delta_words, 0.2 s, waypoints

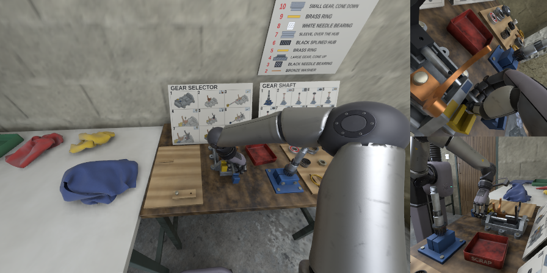R 114 477 336, -12 99 0, 99 12 4, 8, tips 12 30 105, 18 50 104, 3 51 104, -11 57 102. Base. Camera 519, 0 66 75, 100 0 0

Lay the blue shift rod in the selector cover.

R right 2 near 3 open 1t500499500i500502500m500502500r500502500 B500500500
